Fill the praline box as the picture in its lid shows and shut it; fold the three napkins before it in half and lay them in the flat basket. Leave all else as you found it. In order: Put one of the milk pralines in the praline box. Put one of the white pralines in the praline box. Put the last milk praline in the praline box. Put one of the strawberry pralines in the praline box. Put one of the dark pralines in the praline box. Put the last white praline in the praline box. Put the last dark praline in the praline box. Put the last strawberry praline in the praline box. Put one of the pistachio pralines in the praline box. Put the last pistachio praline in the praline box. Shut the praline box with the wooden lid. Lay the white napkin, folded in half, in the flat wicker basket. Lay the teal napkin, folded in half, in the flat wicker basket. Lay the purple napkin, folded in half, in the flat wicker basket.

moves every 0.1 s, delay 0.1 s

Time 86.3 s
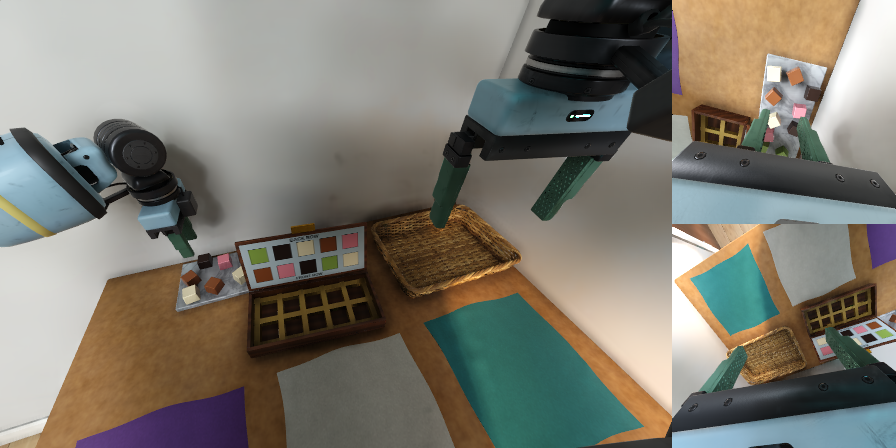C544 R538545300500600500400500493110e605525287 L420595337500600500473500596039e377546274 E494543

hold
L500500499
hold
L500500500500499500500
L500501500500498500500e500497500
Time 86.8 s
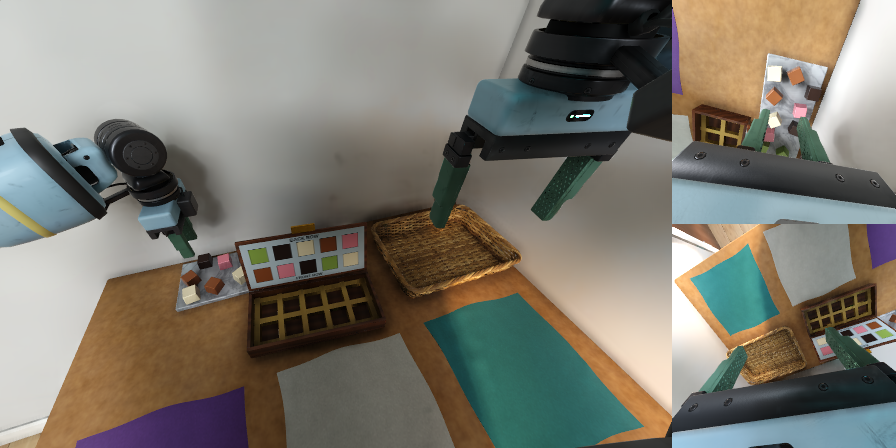C544 R538545300500600500400500493110e605525287 L420595336500600500473500596039e377546274 E494543

L500503499500496500500e499498499
L501505498500492500500e499500499
L501507498500488500500
L502508498500486500500
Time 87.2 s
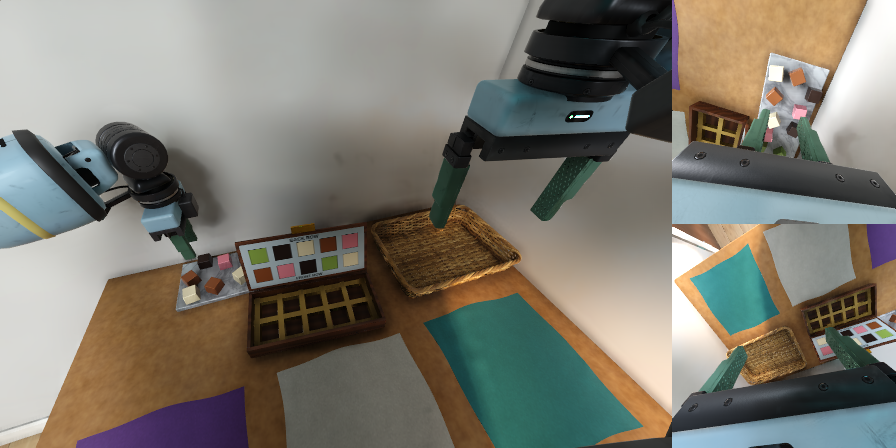C544 R538545300500600500400500493110e605525287 L420597336500600500464500593039e376546274 E494543

L502509497500485500500
L502508497500484500500
L502508497500484500500
L502509497500485500500
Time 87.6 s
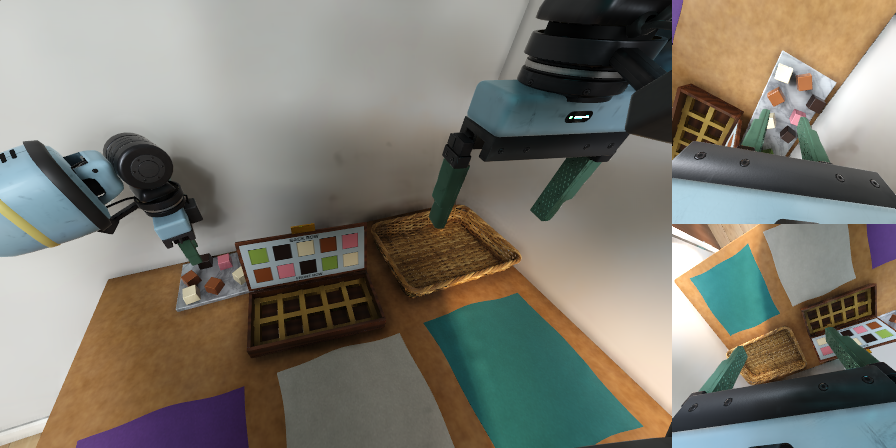C544 R538545300500600500400500493110e605525287 L421601335500600500443500582039e376548273 E494543

L502509497500485500500
L502508498500485500500
L502508498500485500500
L502510497500485500500
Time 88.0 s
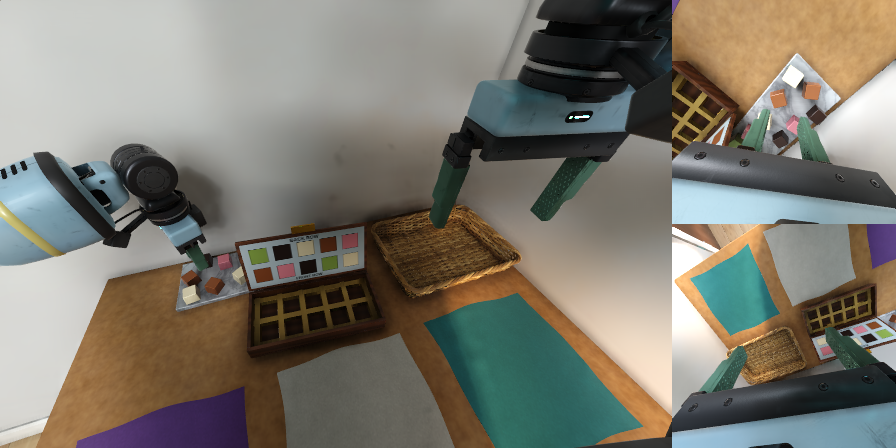C544 R538545300500600500400500493110e605525287 L422605333500600500425500566039e376550273 E494543

L502513497500485500500e499503499
L502515498500485500500
L502517500501485500500
L502518500501486500500
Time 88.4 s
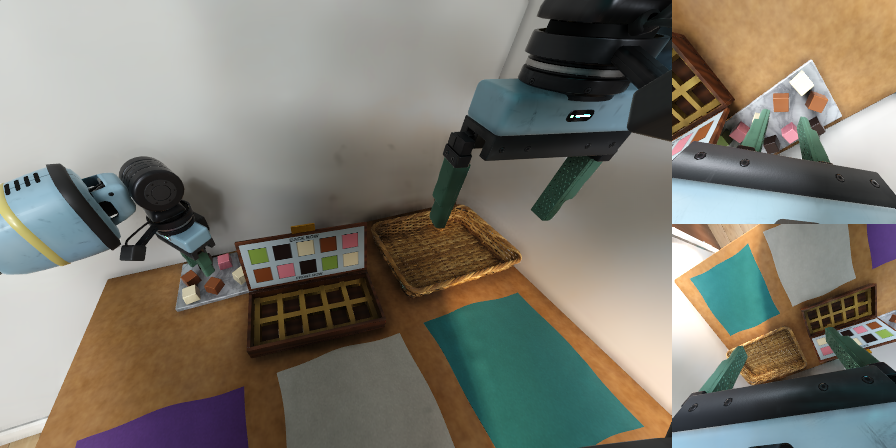C544 R539544300500600500400500493110e605524287 L423610332500600500412500547039e376552273 E494543

L502517499500487500500
L502512499500491500500
L501508500500495500500
L500503500500497500500
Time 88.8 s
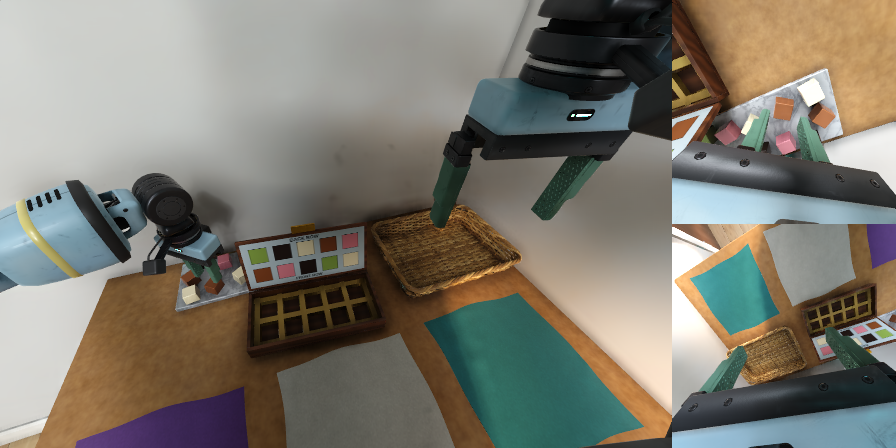C544 R539544300500600500400500493110e605524287 L424617332500600500405500532039e377555273 E494543

L500501500
hold
hold
L500502500
L500504500
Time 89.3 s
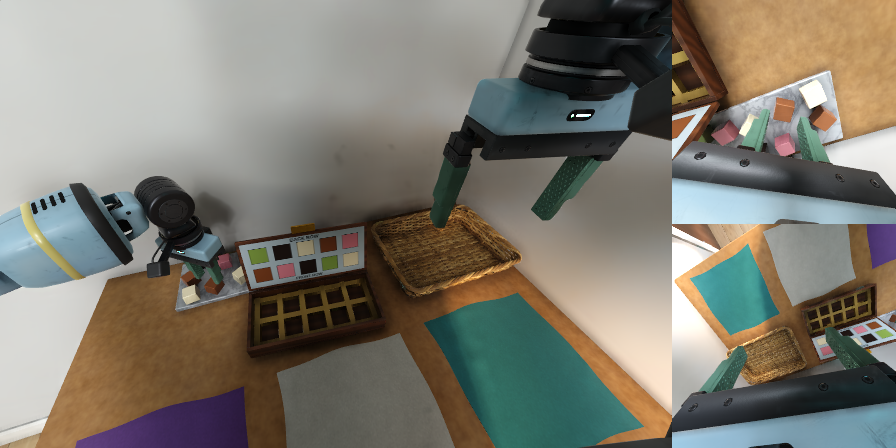C544 R538544300500600500400500493110e605525287 L424617332500600500405500530039e377555273 E494543

L500509500
L500512500500499500500
L500513499
L500512500
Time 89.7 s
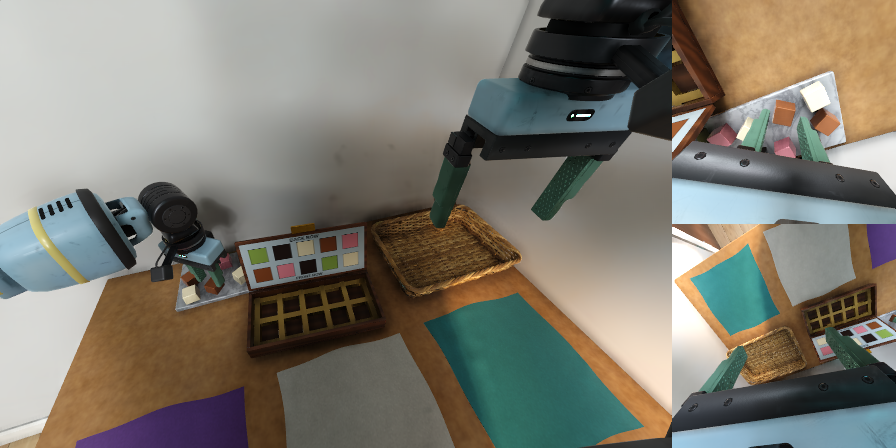C544 R538545300500600500400500493110e605525287 L424621332500600500404500529039e377558273 E494543

L500510500500499500500
L500506500
L500503500
hold
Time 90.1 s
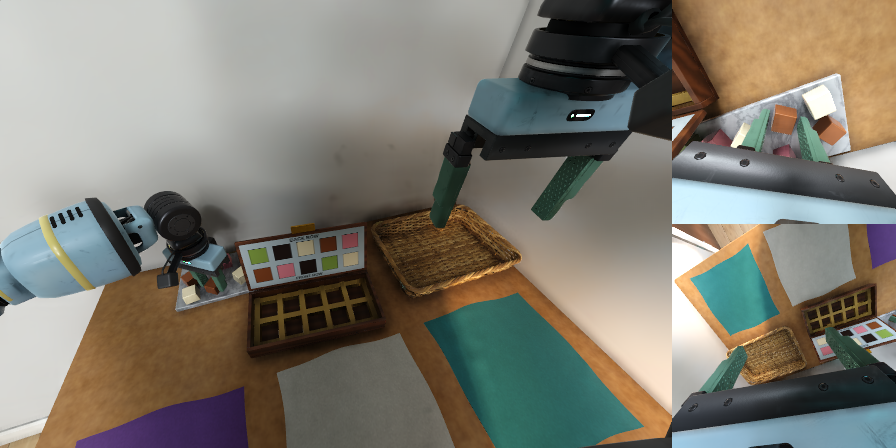C544 R538544300500600500400500493110e605525287 L424625332500600500404500528039e377559273 E494543

hold
hold
L501499500500500500497
L501499500500500500496
L500500500
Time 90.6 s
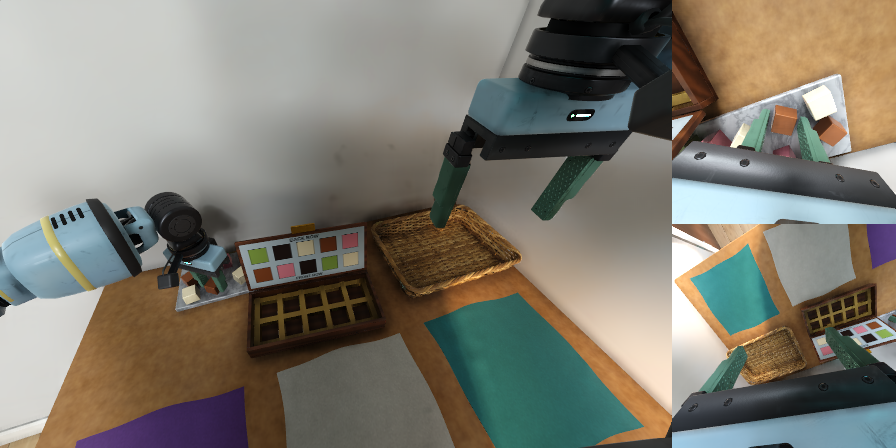C544 R538544300500600500400500493110e605525287 L424625332500600500404500528035e377559273 E494543

L500500500500500500497
hold
L500500500500500500497
hold
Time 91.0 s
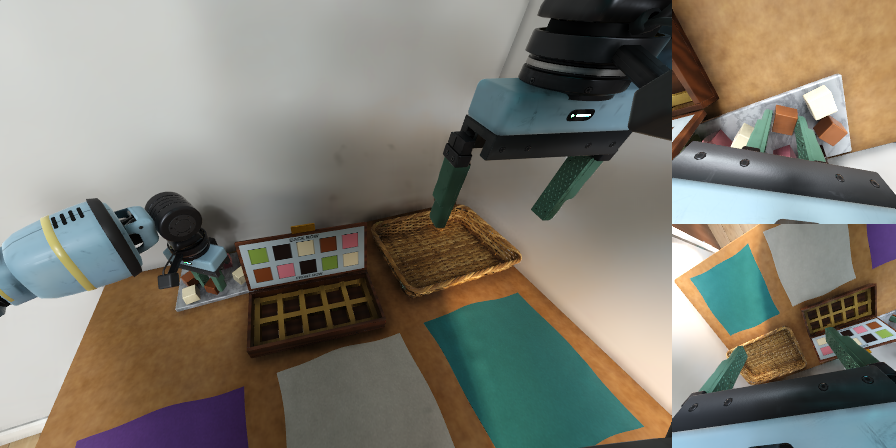C544 R538544300500600500400500493110e605525287 L424625332500600500404500528030e377559273 E494543

L500500500500500500497
hold
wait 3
L500496499
L500491499
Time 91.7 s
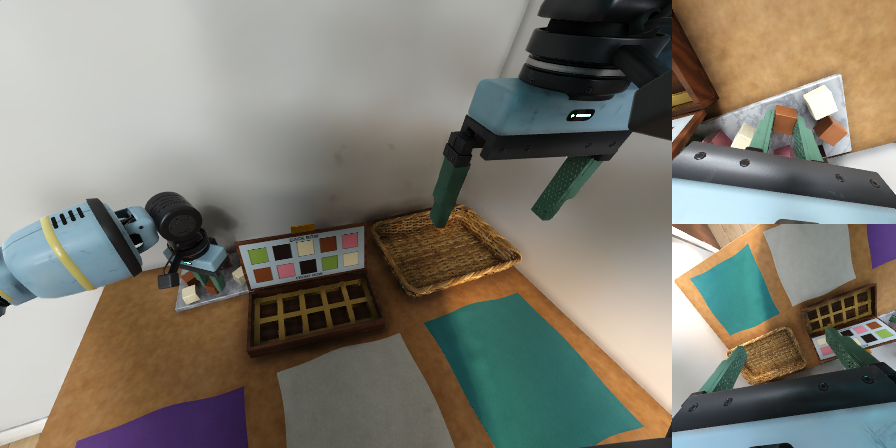C544 R538544300500600500400500493110e605525287 L424625332500600500404500528028e377559273 E494543

L499484499e496490498
L500479497e495487498
L503479491500497500500
L507483484500492500500
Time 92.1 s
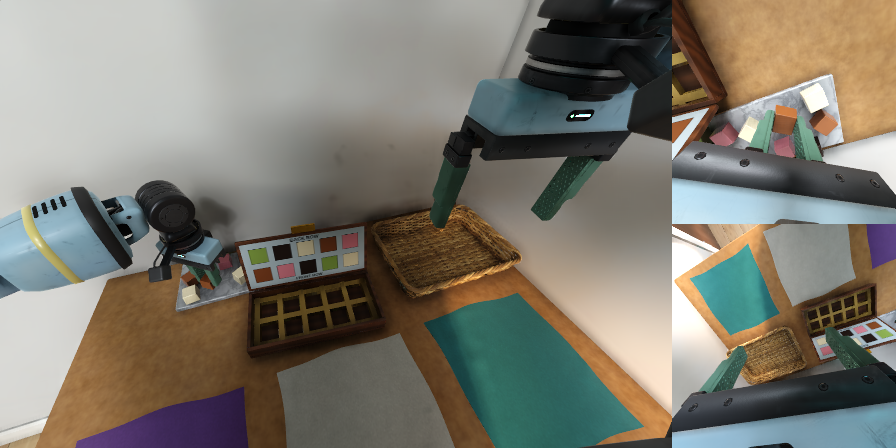C544 R539545300500600500400500493110e605525287 L424617330500600500404500526028e375555272 E494543

L512489477500488500500
L515494471500485500500
L516496468500484500500
L517496469500484500500
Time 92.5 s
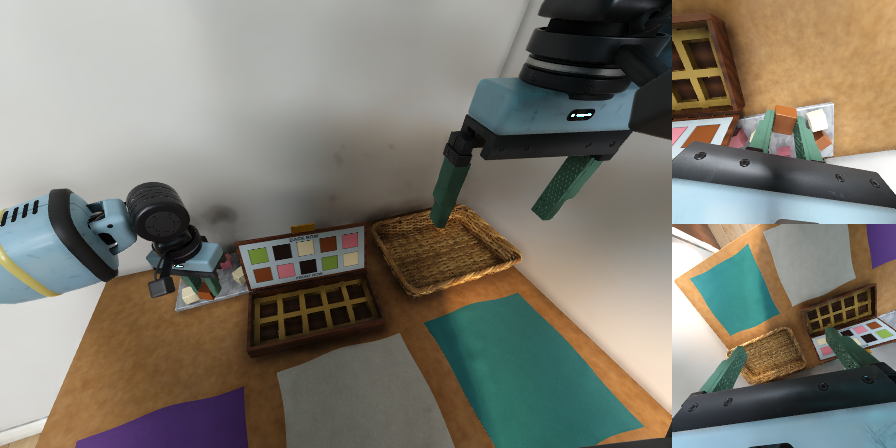C544 R539544300500600500400500493110e605524287 L430613317500600500400500505028e372554269 E494543

L520496472500485499500e500500499
L525498477500487499500e505499505
L533500484500491500500
L540501491499494500500
